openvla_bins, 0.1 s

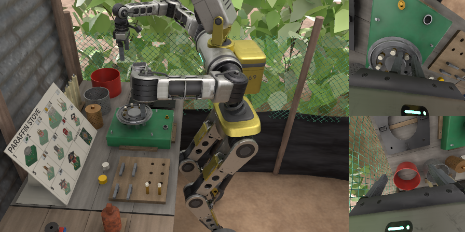R -248 -316 1591, 0 80 60, -7 60 -80, 110. L -137 -17 1396, 0 80 60, 12 59 -79, 23. Base. Camera 947, 0 -80 -60

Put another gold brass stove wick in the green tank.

128 128 128 128 128 128 255 128 122 124 128 128 128 54 128 128 128
